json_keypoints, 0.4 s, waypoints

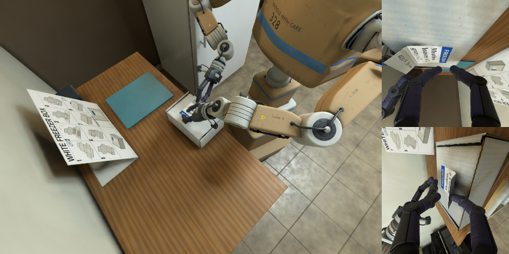R 473 18 942, 75 45 -49, -47 -17 -87, 18, tips 0 -18 146, 0 17 147. L 552 52 940, 37 -61 -70, 86 51 0, 15, tips 0 17 147, 0 -15 147. Base. Camera 647 437 1574, -12 -44 -89, -91 40 -8
{"right": {"points": [384.1, -36.3, 1000.7, 482.4, 21.4, 958.6, 464.6, 14.8, 925.4], "thumb": [0.0, -17.6, 145.8], "index": [0.0, 17.2, 146.6]}, "left": {"points": [508.1, 125.3, 1024.6, 567.3, 61.4, 940.1, 536.9, 43.2, 940.0], "thumb": [0.0, 17.3, 147.1], "index": [0.0, -14.7, 146.9]}, "base": [0.0, 0.0, 0.000]}

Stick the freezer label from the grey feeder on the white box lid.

{"right": {"points": [399.3, -30.5, 1004.6, 497.6, 27.2, 962.4, 479.7, 20.7, 929.3], "thumb": [0.0, -17.9, 145.9], "index": [0.0, 16.7, 146.2]}, "left": {"points": [506.7, 125.4, 1025.8, 564.9, 60.9, 941.3, 535.9, 43.6, 941.2], "thumb": [0.0, 15.5, 146.6], "index": [0.0, -15.1, 146.9]}, "base": [-0.1, 0.1, 0.000]}
